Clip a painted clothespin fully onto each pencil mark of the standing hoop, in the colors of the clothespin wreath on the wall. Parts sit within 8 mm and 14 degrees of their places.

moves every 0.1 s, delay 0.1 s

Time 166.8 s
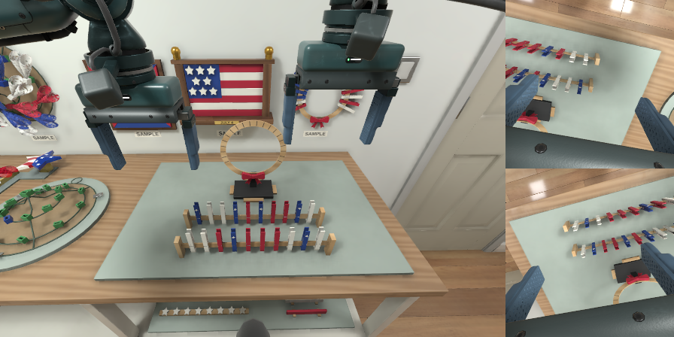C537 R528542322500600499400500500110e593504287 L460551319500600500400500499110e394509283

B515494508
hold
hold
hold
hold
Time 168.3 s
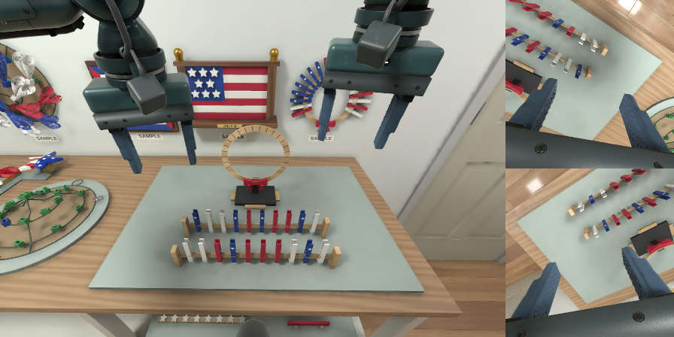C537 R538542321503600508405500532066e600504285 L464550319497600508406500467067e397506284

R517499498504518498466 L507498500505483502465e511487498
R517498498504518498500 L507499500504483502500e512488500
R517499499504518497500 L508499500504483502500
R517499499504517497500 L508499500504482503500
R517500498504517497500 L507499500503482503500
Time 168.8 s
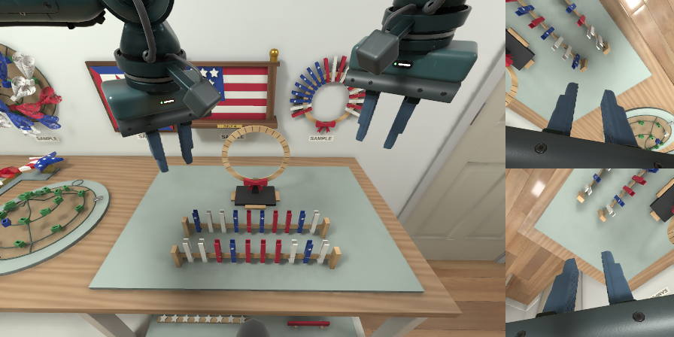C537 R547541320511598513421500562028e605502279 L468549319489598514421500438028e403500284

R518499498503518497500 L507499500503483503500
R518500499503518496500 L507499500503483503500
R517499499503518496500 L507499500503483504500
R517499498503517496500e501492490 L507499500503483504500
R517500499502517496500e499488487 L508500500503483504500
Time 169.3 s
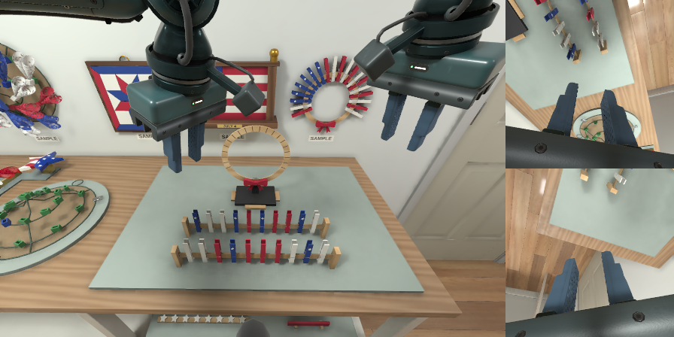C537 R556541319522597514445500584028e607502275 L472549319478596514445500417028e412495286

R517500499502518496500e499490490 L508500500502482504500e522490500
R517500499502518496500 L507501500502482504500
R518501498502518496500 L507501500502483505500
R518502498501518495500 L506503500501483505500
R517503499501517495500 L506504500501483504500
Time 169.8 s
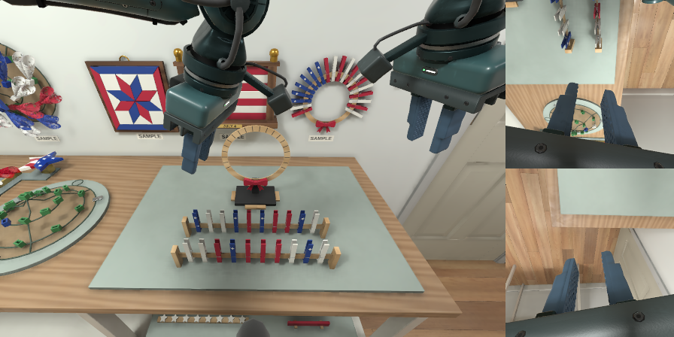C537 R565541318533594509475500597028e608498271 L476549319466594509474500403028e424490287

R514506499501517495500 L504506500501483504500
R511509499500516496500 L502506500500484505500
R506507499500510497500 L501504500500490503500
R502502500500504499500 L500502500
hold
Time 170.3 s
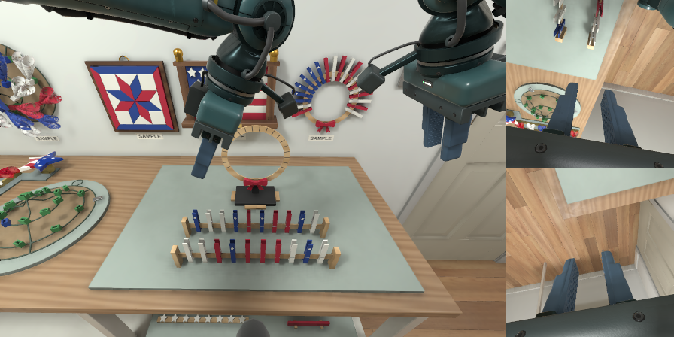C537 R571544318541591500500500600028e607498272 L477552319459591500499500400028e432490289

L499500499500500500500
L500500500
R500501501
R500504500e498500498 L500503500e501502498
R500509500e498506498 L500509500e501507498
R500514500e499514499 L500515500e500514499
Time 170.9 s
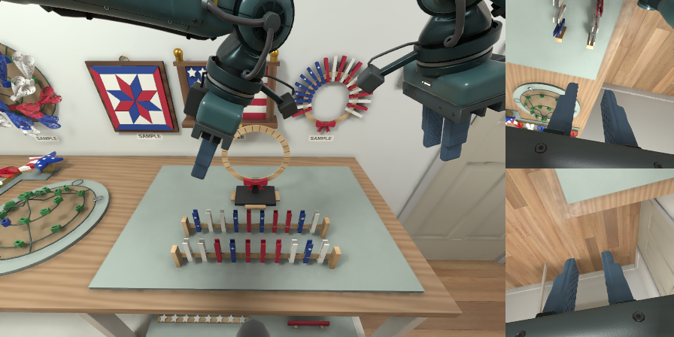C537 R571544318540591500501500600028e607498272 L477552319459591500500500400028e432490289

R500520500e500520501 L500520500e500520500
R500525500e500523501 L500525500e500523501
R500528500e501524501 L500528500e500524502
R500525500e501523501 L500525500e500523501
R500522500e500522500 L500522500e500522500
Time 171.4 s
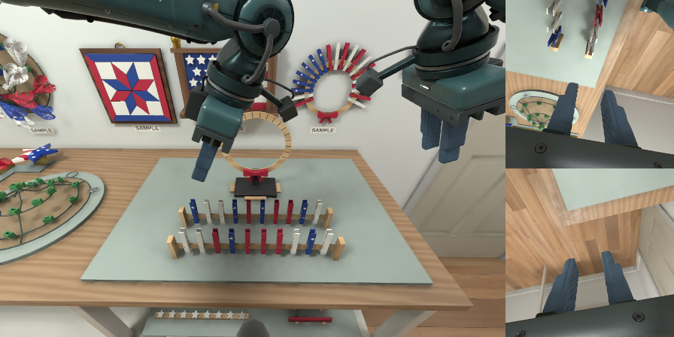C537 R571546318540591500501500600028e607498272 L477553318459591500499500400028e432490289

R500520500e500521500 L500520500e500521500
R500519500e499520500 L500519500e500520500
R500520500e500520500 L500520500e500520500
R500521500e500521500 L500521500e500521500
R500521500e500521500 L500521500e500521500
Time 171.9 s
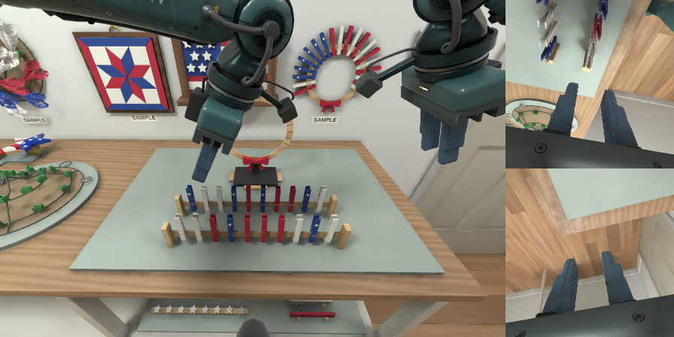C537 R571546318540591500500500600028e607498272 L477553318459591500499500400028e432490289

R500520500e500521500 L500520500e500521500
R500520500e500521500 L500521500e500521500
R500521500e500521500 L500521500e500521500
R500521500e500521500 L500521500e500521500
R500521500e500521500 L500520500e500521500
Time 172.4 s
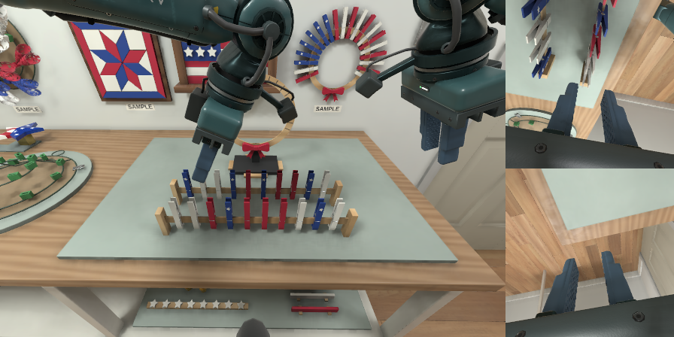C537 R571546318540591500500500600028e607498272 L477553319459591500499500400028e432490289

R500518500e499520500 L500518500e500520499
R500513500e498518499 L500513500e500518498
R500506500 L500507500e500510498
hold
hold
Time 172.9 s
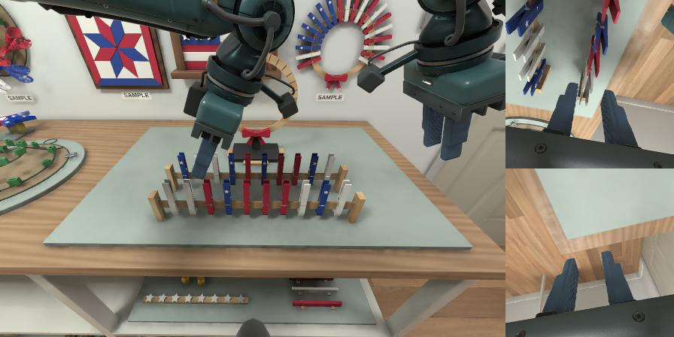C537 R571544318540591500500500600028e607498272 L477551318459591500499500400028e432490288

hold
R500502500
hold
L499505500
R500500500 L498512500501499500500
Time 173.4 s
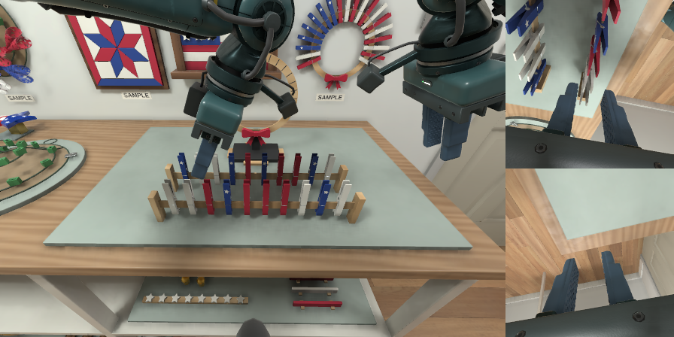C537 R571544318540591500500500600028e607498272 L477552319459591500499500400028e432490288

L498517500
L499518499
L500514500
L500509500
L500505500
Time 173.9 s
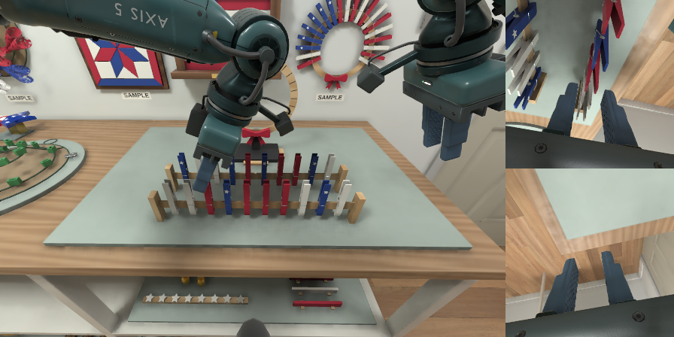C537 R571544318540591500500500600028e607498272 L477559318459591501500501400028e432492290

hold
hold
L500500500500500499472
hold
L500500500500500500500
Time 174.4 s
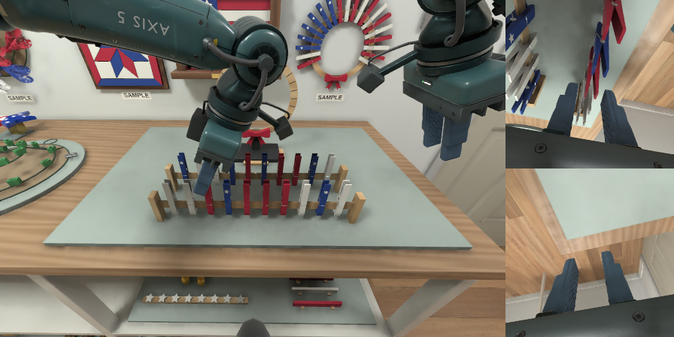C537 R571544318540591500500500600028e607498272 L477560318459591501500501400025e431492291

hold
hold
hold
R499500500 L500496500
R496500500 L500479500500500499500
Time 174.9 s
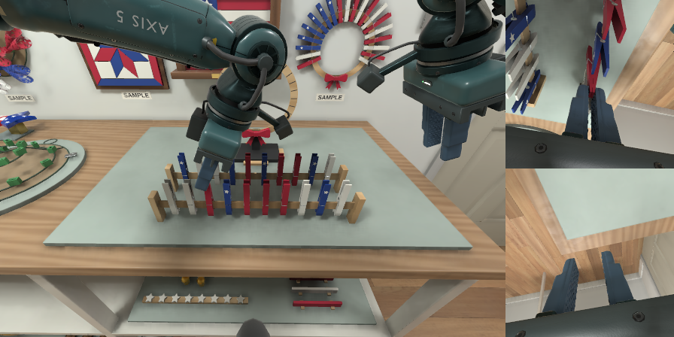C537 R571544318540591500500500600028e607498272 L477560318459591501500501400006e431492291

R492500500 L500464501500500497500
R490499500 L498464504500500490500
R489499500 L496473508500500484500e472498490
R488500500 L494480513500500481500e469503492
R488500500 L494484517500500481500
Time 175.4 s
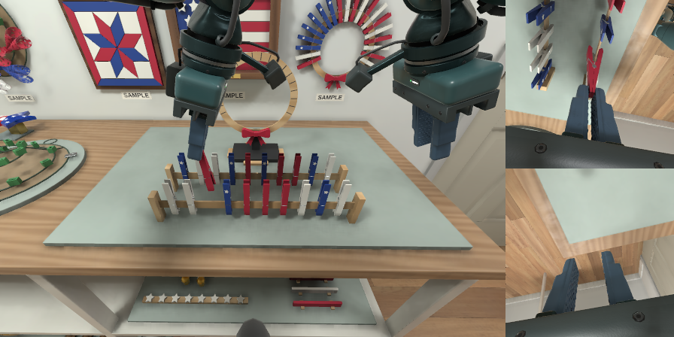C537 R566544318540591500501500600028e604496273 L476545321475597501500501400006e424490286

R489500500 L493489520499500481500
R488500500 L491493522499500481500
R488500500e489492502 L490495523500500481500
R488500500e488490500 L490497523500500481500
R488500500e488490500 L491500523500500481500
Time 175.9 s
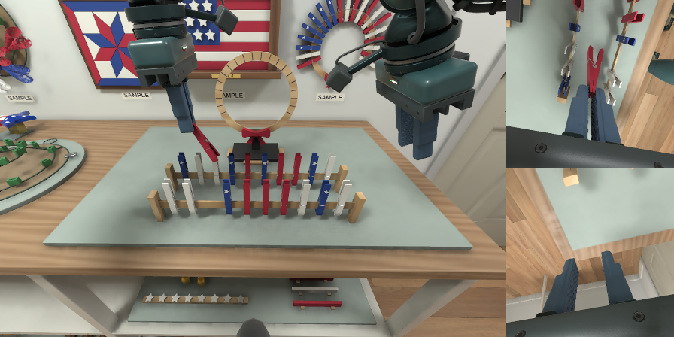C537 R560544318541591500501500600028e600494275 L471540332510599500500500400006e409497285

R488500500e488492501 L491502523500500481500
R488501500e489494502 L490504523500500481500
R488501500 L490505523500500481500
R488501500 L491506523500500481500
R488501500 L491507523500500481500
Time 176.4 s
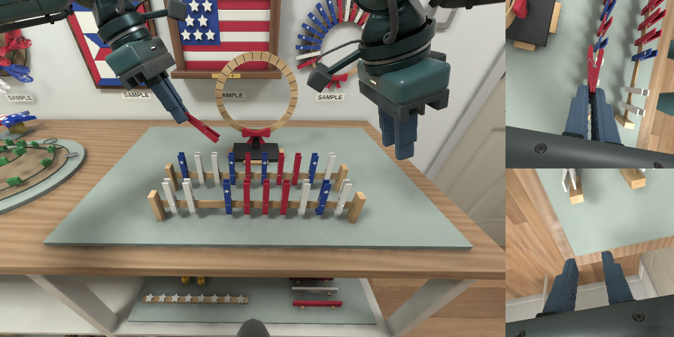C537 R554544318541591500501500600028e594490276 L466542344544590500500500400006e397509286

R488501500 L491508523500500481500
R488502500 L491509522500500481500
R488502500 L492511522500500481500
R488502500 L493512521500500480500e494524504
R489503500 L493512521500500480500
